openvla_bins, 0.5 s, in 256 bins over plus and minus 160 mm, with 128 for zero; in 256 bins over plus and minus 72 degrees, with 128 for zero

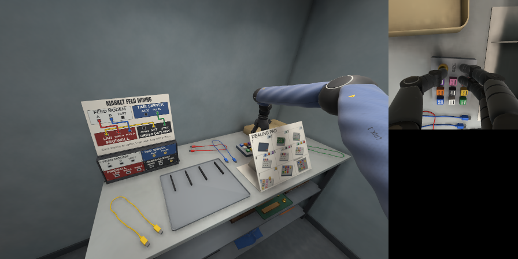R 471 85 962, 1 91 42, 30 40 -87, 24, tips 0 -24 176, 15 23 178, -15 23 178. Base. Camera 594, 0 -89 -46

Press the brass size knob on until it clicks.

128 136 133 128 128 128 41 128 127 128 128 128 128 128 128 128 128 128 128
